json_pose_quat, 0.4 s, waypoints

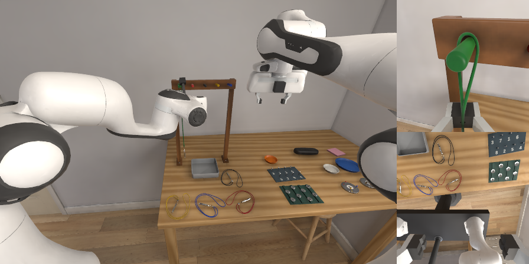R 579 -255 482, 0 0 -100, 0 -100 0, 80. L 708 122 439, 94 33 -9, 34 -94 0, 2. Camera -73 4 692, 88 4 -48, 4 -100 0
{"right": {"position": [0.579, -0.255, 0.482], "rotation": [0.000, -1.000, 0.000, 0.000], "gripper": 0.080}, "left": {"position": [0.708, 0.122, 0.439], "rotation": [0.115, -0.727, -0.126, -0.665], "gripper": 0.002}}

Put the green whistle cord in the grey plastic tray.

{"right": {"position": [0.578, -0.255, 0.482]}, "left": {"position": [0.637, 0.108, 0.459], "rotation": [0.116, -0.728, -0.126, -0.664], "gripper": 0.000}}
